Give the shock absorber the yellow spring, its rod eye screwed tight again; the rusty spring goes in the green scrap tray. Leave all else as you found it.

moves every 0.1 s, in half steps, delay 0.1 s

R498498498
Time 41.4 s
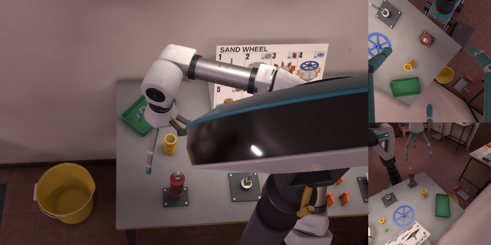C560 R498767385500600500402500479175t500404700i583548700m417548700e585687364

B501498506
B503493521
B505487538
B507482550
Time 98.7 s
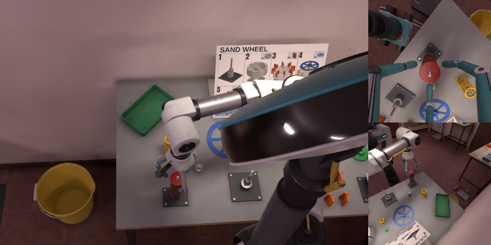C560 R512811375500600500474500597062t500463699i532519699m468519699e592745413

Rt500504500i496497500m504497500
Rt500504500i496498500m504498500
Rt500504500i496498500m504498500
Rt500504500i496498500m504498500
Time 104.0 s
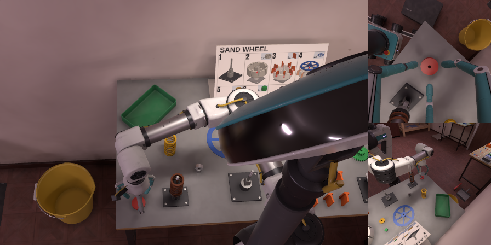C560 R480840368500600500474500596059t500465699i531517699m469518699e558758409

R499358497
R499362497
R499372497e508430490
R511398500
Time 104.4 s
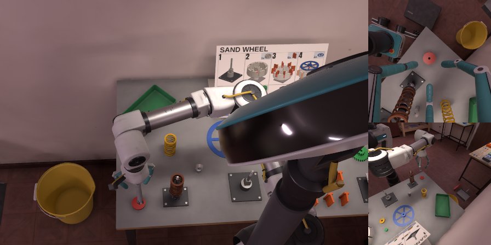C560 R480820368499600500474500596059t500465699i531517699m469518699e559746409

R529430503
R558462511
R592482518
R615492525
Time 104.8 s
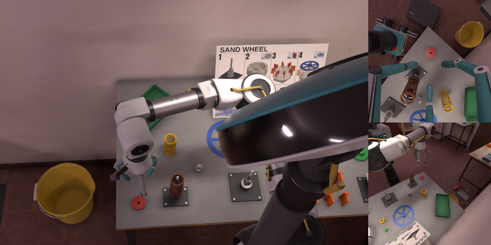C560 R484803369500600500474500596059t500465699i531517699m469518699e564738408

R628496526
R618502524
R596510518
R565522511
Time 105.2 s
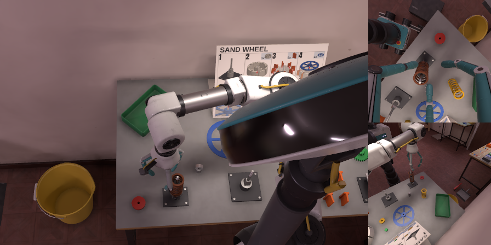C560 R504802373499600500474499597059t500465699i531517699m469518699e584740412

R533538505e540520503
R511550500
R501550498
R499538497
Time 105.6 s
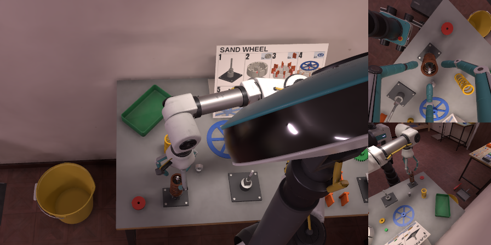C560 R512807375499600500474500596059t500465699i531517699m469518699e592743412

R499522497
hold
hold
hold
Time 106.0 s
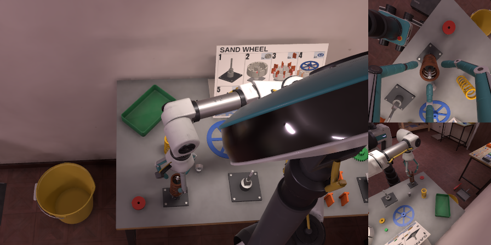C560 R512813375500600500474500597059t500465699i531517699m469518699e592746413

hold
Rt500504500i496498500m504498500
hold
Rt500504500i496498500m504498500
Rt500504500i496498500m504498500
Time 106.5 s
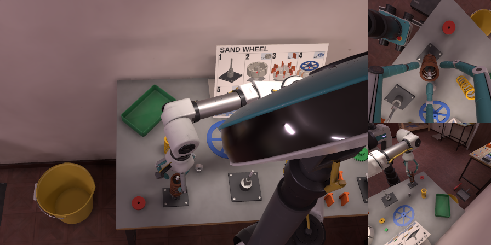C560 R512813375500600500474500596051t500468699i528516699m472516699e592746413

Rt500504500i496498500m504498500
Rt500504500i496498500m504498500
Rt500504500i496498500m504498500
Rt500504500i496498500m504498500
Rt500500501i499499500m501499500
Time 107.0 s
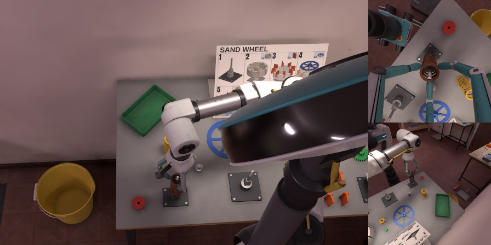C560 R512813375500600500474500596040t500474699i523513699m477514700e592746413

Rt500504499i494496498m506496498
Rt500508498i489494497m511493497
Rm510494497
R500488496t500507498i490495497
R500472496
R499446497
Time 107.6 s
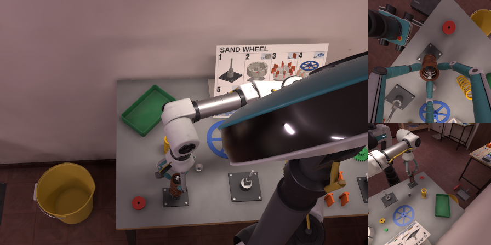C560 R512813375500600500474500596038t500474699i522513699m478513699e592746413

R499422497i491494497
R499406497
R499398497e503450488
R500396496e503446486
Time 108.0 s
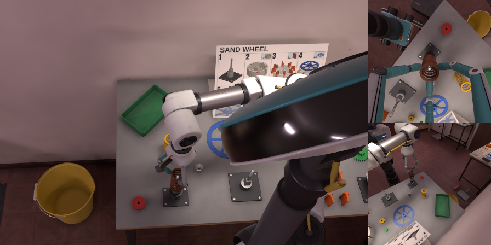C560 R512802375500600500474500597038t500474699i522512699m478513699e592741412

R500396496
R497396503500502500500e502448484
R490394520500506500500e510432476
R481404546500510500500e509440478
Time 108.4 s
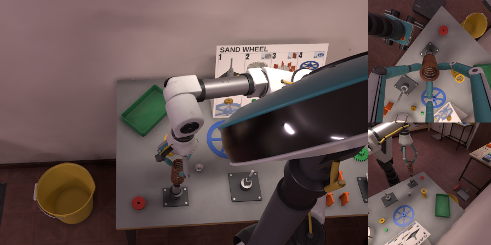C560 R512783376500600500474500597038t500474699i522512699m478513699e592732410

R470424579500512500500e507444477
R461450607500514500500e500460483
R456472625501514498500e489478491
R455486633500514500500e477496499
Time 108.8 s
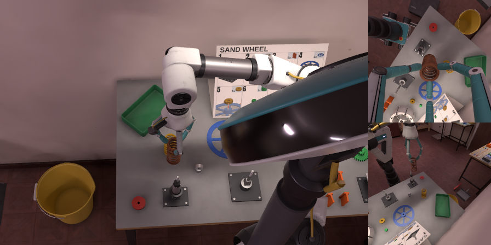C560 R508772389500600499481501598038t500474699i522512699m478513699e592722406

R453492632502514501500e466506504
R453498632502512501500e457510504
R453498632504512502500e450506501
R453498632504512500500
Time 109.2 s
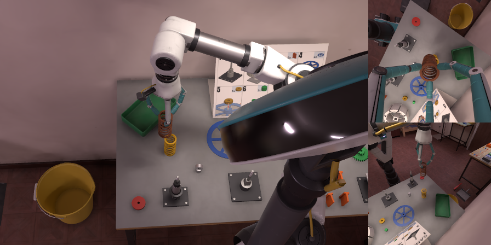C560 R500771412500600498489502599038t500474699i522512699m478513699e587721406

R453498632504514500500
R453500632503514499500
R454504630502514501500
R455518626504514502500
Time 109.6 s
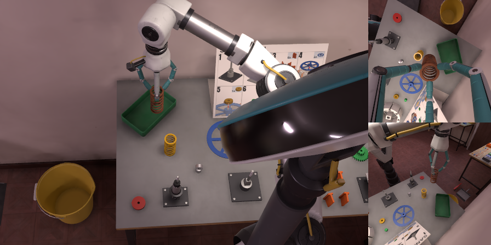C560 R493771435501600499496502600038t500474699i522512699m478513699e575723405

R456540618504514502500
R463570602504516500500
R470598579504516500500
R482620551504516500500
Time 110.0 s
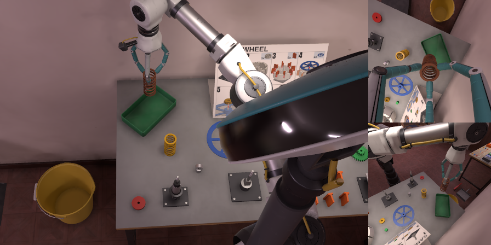C560 R486779454500600498505502600038t500474699i522512699m478513699e557728403

R489632526502514501500
R496634509502512501500
R498632499502512501500
R500614496502510501500
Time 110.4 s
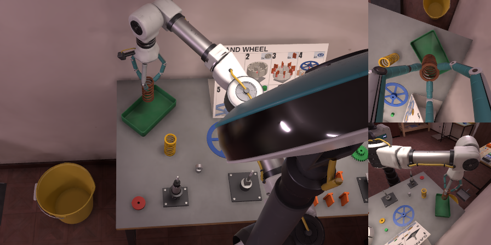C560 R485798460500600499512501599038t500474699i522512699m478513699e555739406

R500588496502508501500
R500556496
R500528496500504500500
hold
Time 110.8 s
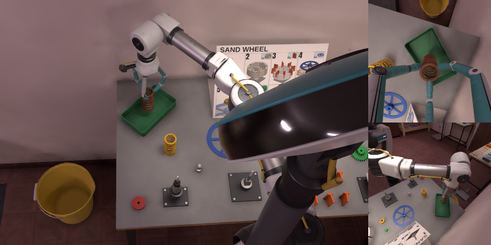C560 R485815460500600500517500598038t500474699i522512699m478513699e558746409

hold
hold
hold
R500512496
R499528497
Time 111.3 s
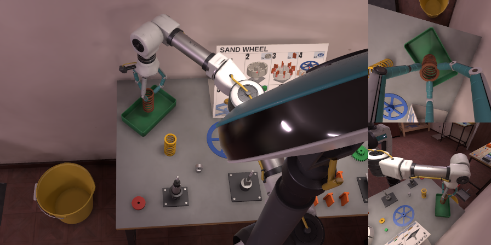C560 R485816460500600500518500598038t500474699i522512699m478513699e558747409

R499548497
R499558497
R500554496
R502544496
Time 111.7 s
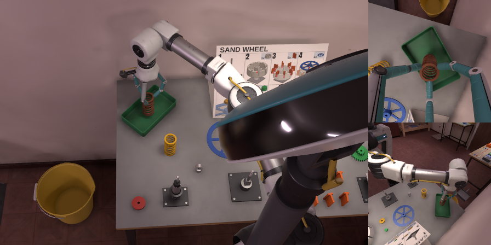C560 R484824460500600500518500598038t500474699i522512699m478513699e558751409

R502528496
R502518496
hold
hold
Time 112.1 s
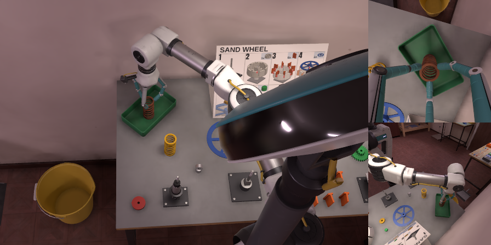C560 R485829460500600500518500598038t500474699i522512699m478513699e559754410

hold
Rt500504499i496498499m505497499
Rt500501500i500500501m500500501
R499500497t500499500i501500500m499501500
Rt500498500i501501500m499501500
Rt500498500i501501499m498501499
Rt500497500i502502500m497501500
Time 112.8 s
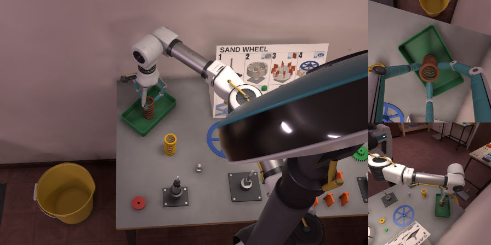C560 R485830460500600500518500598042t500472699i523513699m477514700e559754410

Rt500493500i507504500m493504500
hold
Ri505503500
hold
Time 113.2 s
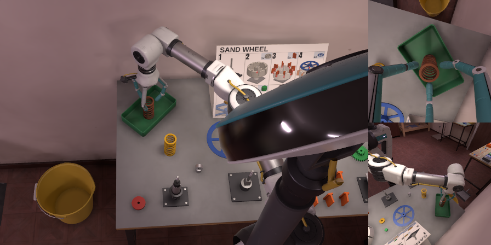C560 R485830460500600500518500598055t500465699i529517699m471517699e559754410

R500488496
R500472496
R509458484
R519450463
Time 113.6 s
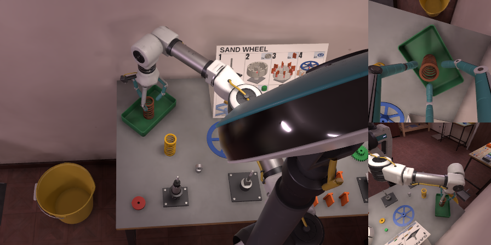C560 R485828460500600500518500598058t500465699i531518699m469518699e559754410

R538456433e580464515
R554466405
R566480386
R570490375
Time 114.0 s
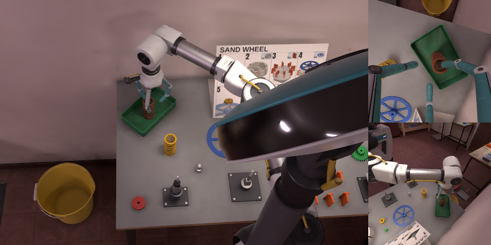C560 R488822454500600500518500598058t500465699i531518699m469518699e570748412

R570496375
R569500379
R557504396
R543510420e553498498
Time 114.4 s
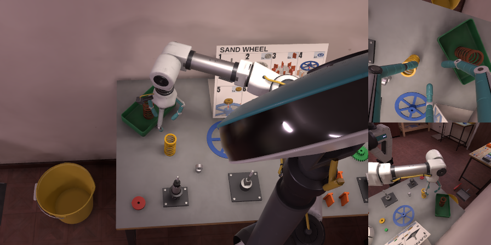C560 R500821434500600501518499598058t500465699i531518699m469518699e588745413

R527510449
R514506471
hold
hold
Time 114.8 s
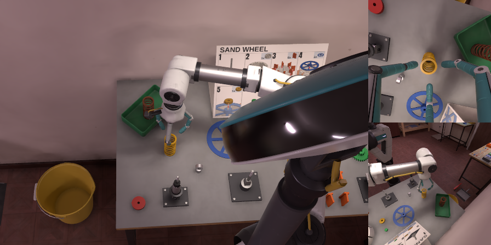C560 R507822421500600500518500598058t500465699i531518699m469518699e595744412

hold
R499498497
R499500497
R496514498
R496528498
